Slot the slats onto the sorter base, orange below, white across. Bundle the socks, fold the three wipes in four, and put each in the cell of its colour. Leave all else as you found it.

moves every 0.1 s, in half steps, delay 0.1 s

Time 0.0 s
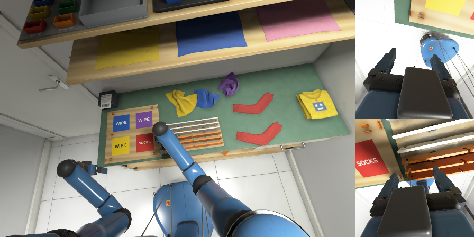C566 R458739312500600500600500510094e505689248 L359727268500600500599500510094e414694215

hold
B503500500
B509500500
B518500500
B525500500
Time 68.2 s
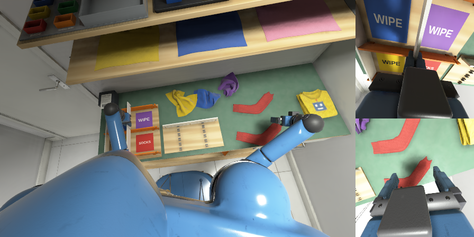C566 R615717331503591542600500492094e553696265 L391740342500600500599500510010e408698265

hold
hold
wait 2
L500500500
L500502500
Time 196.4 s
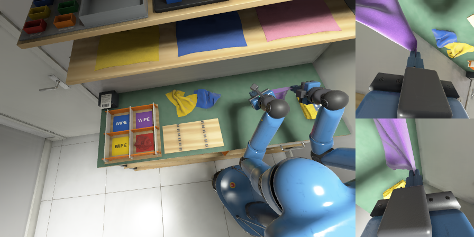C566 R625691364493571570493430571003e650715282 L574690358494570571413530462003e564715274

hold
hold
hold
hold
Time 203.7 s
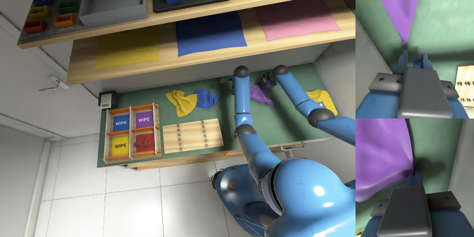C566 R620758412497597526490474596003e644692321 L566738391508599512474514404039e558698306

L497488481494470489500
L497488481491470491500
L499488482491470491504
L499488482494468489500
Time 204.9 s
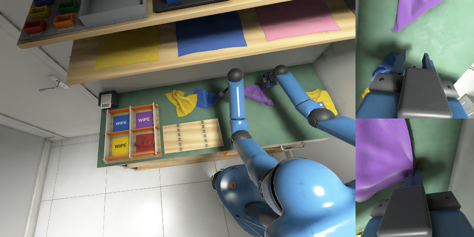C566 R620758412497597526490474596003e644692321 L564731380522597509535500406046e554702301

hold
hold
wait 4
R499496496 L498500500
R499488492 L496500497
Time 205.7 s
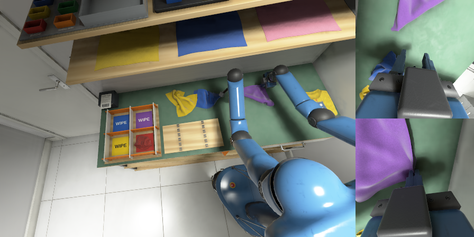C566 R620757412497597526490474596003e644692320 L564731380522597509535500406046e554702301

R500476490 L495500495500500498500
R500464488 L493500491
R499458482 L492498489
R497456477 L490498488
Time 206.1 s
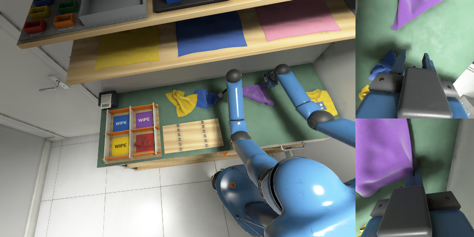C566 R620751409497596526490474596003e645695317 L562731379523597509535500406046e553703299

R494456475498502502500 L488500488500500498500
R490460472498504502500 L487500490
R487462468500504500500 L489500490
R483466463500504500500 L489500490
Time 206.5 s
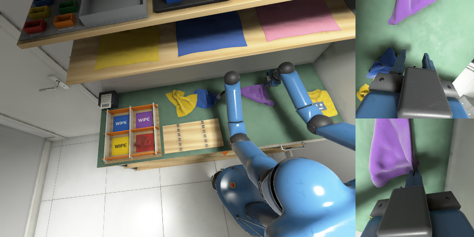C566 R618742404497597526492474596003e645699313 L560731377524597509535500406046e552704297

R481468463498504502500 L490500488500500498500
R481470463498504502500 L490500488
R481470463500504502500 L488500488
R481470465500504502500 L489498490
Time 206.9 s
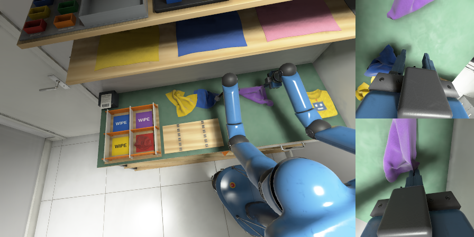C566 R614735395497597526495474596003e643702308 L558731375525596509535500406046e551705296

R483474467498506500500 L491498491502500498500
R486476472498504500500 L491500493
R489482478 L493500493
R492488485500502502500 L495500495
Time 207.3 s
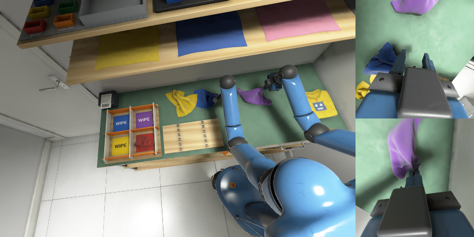C566 R611729389497597526498474597003e642703306 L556731373526596510535501406046e550706294

hold
hold
hold
hold
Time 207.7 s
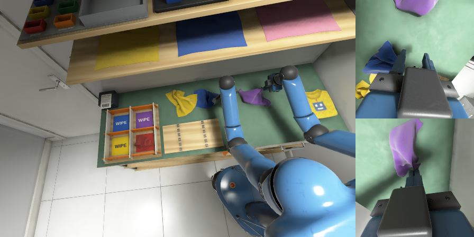C566 R610729387497597525499474597003e642703305 L555731372526596510535500406046e550706294

hold
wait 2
R500498490 L502498500500498500503
R497498479502500500500 L502500500500498500506
R497500469504500499500 L502500498500498500500
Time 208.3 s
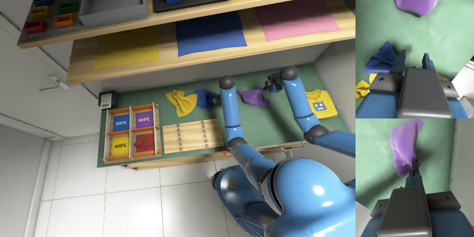C566 R610728385497596526499474596003e642704303 L555731373525596510536500407048e550706294

R496500461506500499500 L502498498500496498508
R495498453506500501500 L504498501500494498500
R496500447506500501500 L504500501500494500505
R494502445508500501500 L504500501500492500500
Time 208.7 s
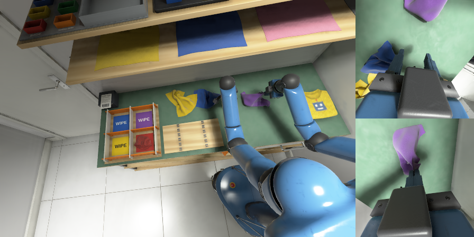C566 R609728375497595531499469595003e644710294 L556731373526596511539500408061e550707293

R494502445508500501500 L504498501500492500505
R496506445506500501500 L506498499500494498500
R498512445506500501500 L506498501502494498504
R498518447508500501500 L504500501502494500500
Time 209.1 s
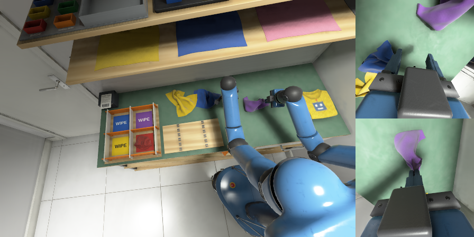C566 R608730361496593537500463593003e648715283 L557731373526596514545501411070e550707292

R501522452510500501500 L504500501500494500505
R503528454510500501500 L506500501500494498500
R503532454510500501500 L506500501500494498505
R505534456510500501500 L504500499500492500500
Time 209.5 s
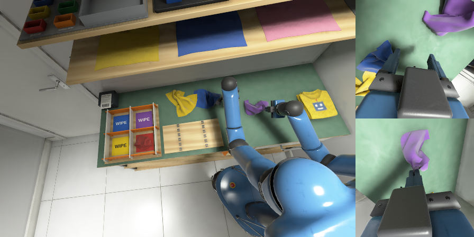C566 R609736352495590544500456590003e655718269 L558731373526595515549500413080e551707292

R505534456510500501500 L504498501500492500505
R505534456508500501500 L504498501500494500500
R506536458506500501500 L504498501500494500504
R508538459 L504500501500494498500
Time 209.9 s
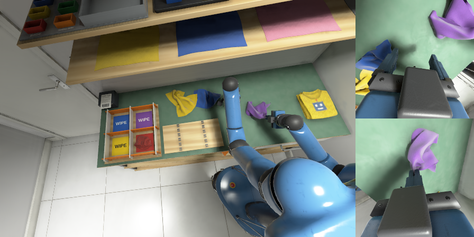C566 R610744343495587549500451587003e663719258 L559731373525596516553500415089e551708291

R509536457 L504500501500494498504
R508532461 L504500501502494500500
R505530466 L504500501502494500500
R504524474
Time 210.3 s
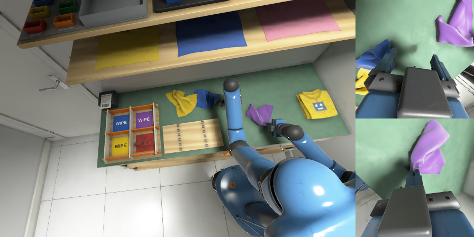C566 R611751334495587549500451587003e670718251 L560731373525595518557501418093e552708290

R502514484 L502498500500498500500
R503508492
R500502498 L500500500
hold
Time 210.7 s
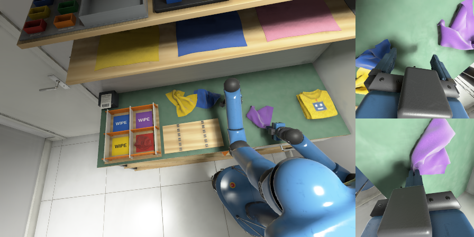C566 R612753332494587549500451587003e672718250 L560731373525595518558501418093e552708290

hold
hold
hold
hold
R500500500500500500527
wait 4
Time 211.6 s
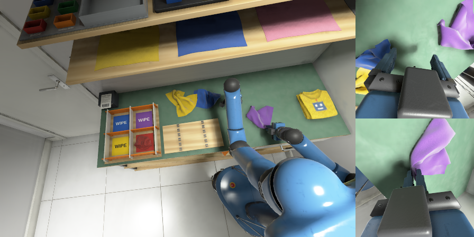C566 R612753332494587549500451587030e672718250 L560731373525595518558501418093e552708290

hold
hold
hold
R503488494
R505474491
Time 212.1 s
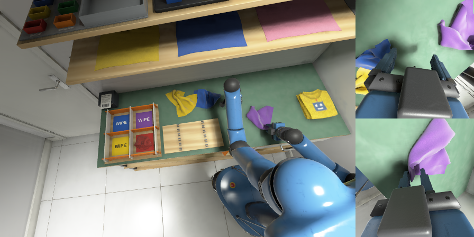C566 R612752331494587549500451587030e672718250 L560731373525595518558501418093e552708290

R510462489500502500500
R515458492498504502503
R521468507491512507500
R525482522484518512506
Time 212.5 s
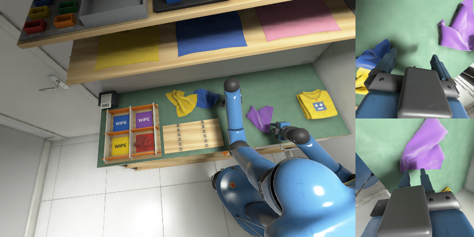C566 R615745331494588547505453588030e672718250 L560731373525595518558501418093e552708290

R526488530481522515500
R527490534481522515506
R527490536482522513500
R527490534482522513500
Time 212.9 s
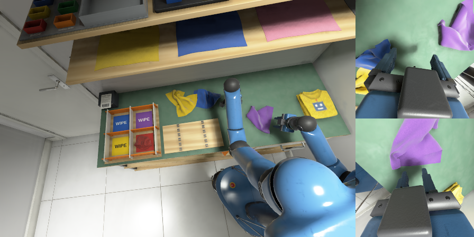C566 R622742339490594533527470592038e665719255 L560731373525595518558501418093e552708290

R527490534482522513500
R525490534482522513505
R525490534482522513500
R527490534484522514500
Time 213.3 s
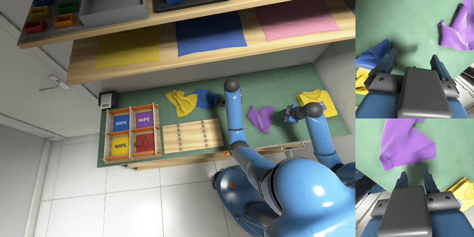C566 R628740347484596522545487588043e661719265 L560731373525595518558501418093e552708290

R523490532484520514500
R520492527486516512503
R515494520491512507500
R510494514493508505500
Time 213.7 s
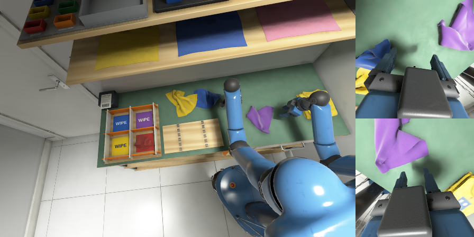C566 R632738352479597515555499583046e660718273 L560731373525595518558501418093e552708290

R505496507495504503500
R502498502
hold
hold
hold
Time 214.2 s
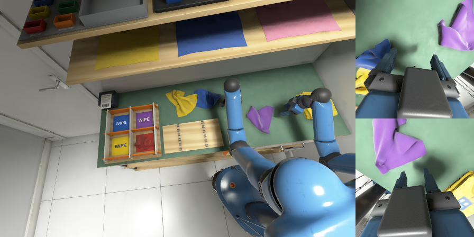C566 R632738353478597514556501583046e660718275 L560731373525595518558501418093e552708290

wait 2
R500502500500496498500 L505500497500502498500
R500502502503490496500 L509502491500504498497
R501502504503484494500 L514504486500506498500
R503504507503478492500 L519506481500508498500
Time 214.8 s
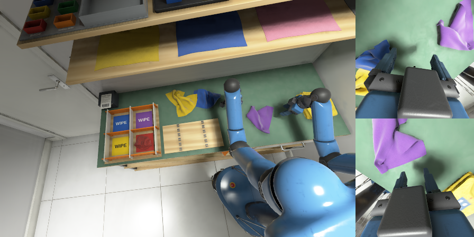C566 R632739354480597514550498587046e659717276 L562732372526595518556500417093e552709289

R503506509505472493500 L524508477500512498500
R502508510505468491497 L526508474500514498492
R502508510505468491500 L527510472500512498500
R500506510505468491500 L528510474500512498495
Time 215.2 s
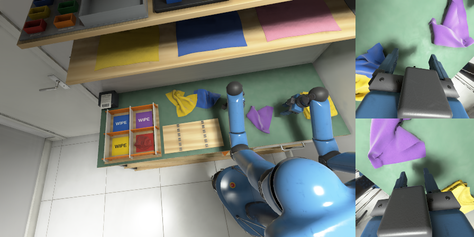C566 R633741356483598513528492596046e659717278 L568734366529594515548500412082e554711284

R500506510505468491500 L528508474501514496500
R502506510505468491500 L526508474501514496496
R502506510506468489500 L526510474500512498500
R502506510506468489500 L528510474500512498496
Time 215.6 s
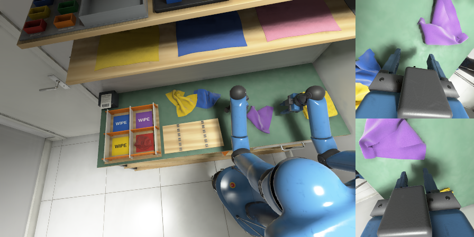C566 R633742358486598513506488599043e658717279 L573736361532594513540499408073e555713280

R503508509505468491500 L528508474502514498500
R502508510505468491500 L527508472503514496496
R502506510505468491500 L526508474501512496500
R502506510505468491500 L526510474500512498495
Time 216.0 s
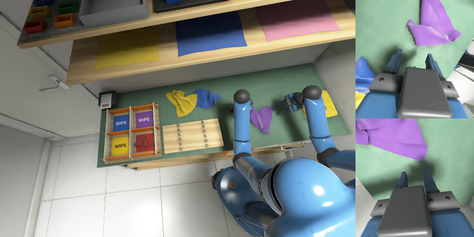C566 R634744361491599515477484596043e657716280 L580738354535593511529500404065e557715275

R502506510505468491500 L526508474500512498500
R502506510505468491497 L529510472501514496496
R500506510505468491500 L528510474501514496500
R500508510505468491500 L526510474500512498496
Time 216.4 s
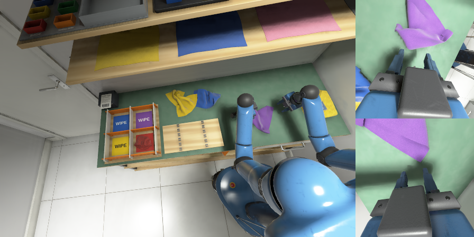C566 R634745363494598517453483586043e657716281 L586740349538592508520500402056e558716271

R501508508506468489500 L528510474500512498500
R499506508505468491500 L528510476500514498497
R497506508503468492500 L528510476500514500500
R497508506501468492500 L528510476500514500500
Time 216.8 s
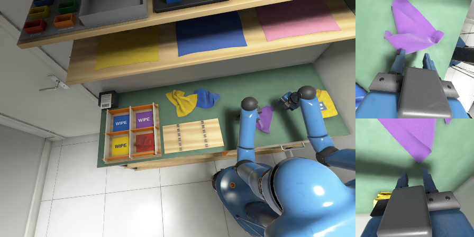C566 R634747365497598519434484573040e656716281 L591742344539592504511500401049e558717267

R495508505499468494500 L528510476500512502500
R493506503495468495500 L528512478501512504497
R493508503493468495500 L528512478501514504500
R492508501492468497500 L528512478499514504500
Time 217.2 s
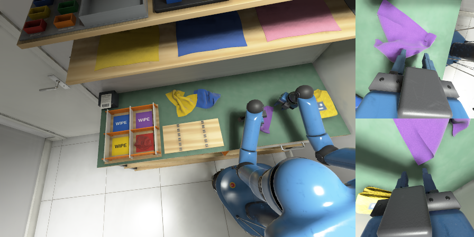C566 R633749366497599515416489552040e656715284 L598745338537593500499501400046e560717264

R490508500492468497500 L528514478499512504500
R490508500492466497500 L528514478501514504496
R490510499492466497500 L528512478501514504500
R490510499493468495497 L528512478499512506500
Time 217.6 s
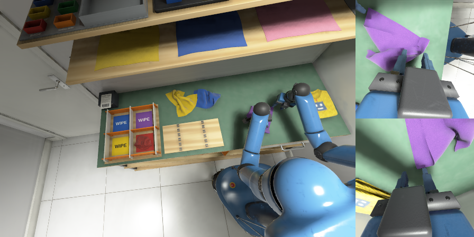C566 R631751366496600509406494532040e654714287 L604748334534594497490501401042e561718263

R490508500493468495500 L528512478499512506500
R492506501492468497500 L527512480499514504497
R492506499494470497500 L525510482500512502500
R492506499494474497500 L522508485502510502500
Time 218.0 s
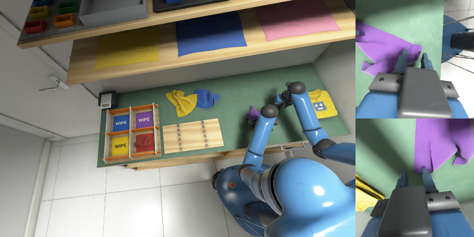C566 R629753366498600503400498508037e653713290 L610751329530595494480500402039e562718262

R494506499496482497500 L516508488502508502500
R496502499498488500500 L511504492500506502500
R498500500498494500500 L505502495
R500500500 L502500498
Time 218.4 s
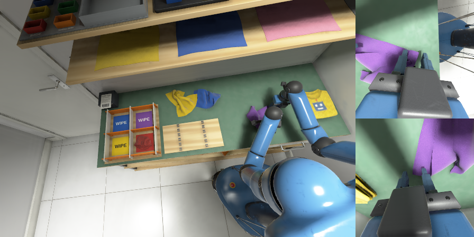C566 R628754366499600500400499495037e652712292 L613752327528596493475500403039e563718262

hold
hold
hold
R500506500 L502508500
R498514502 L504516501
